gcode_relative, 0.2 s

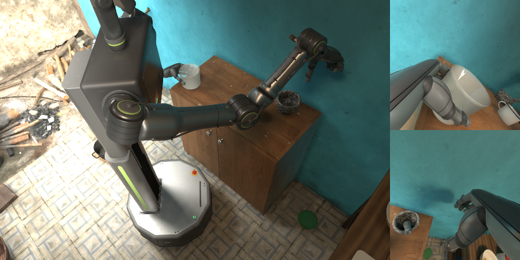R 793 98 1200, 4 3 -100, 87 50 5, 96, tips 18 -1 148, 25 113 149, 5 113 149, -14 113 145, -33 115 127. L 209 517 855, 84 -48 -26, -50 -87 0, 112, tips 18 12 146, 24 -119 150, 5 -117 150, -15 -114 146, -33 -115 126. Camera 362 -768 2018, -8 60 -80, 99 0 -10

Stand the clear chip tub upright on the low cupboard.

T1 G91 G1 X0.0 Y0.0 Z0.0 A0.0 B0.0 C0.0 S96.4
T2 G91 G1 X0.0 Y0.0 Z0.0 A0.0 B0.0 C0.0 S102.3
T2 M100 (thumb) 1.0 22.0 -2.5
T2 M100 (index) 1.0 -15.3 -1.6
T2 M100 (middle) -0.1 -9.2 0.4
T2 M100 (ring) -1.0 -4.6 -0.4
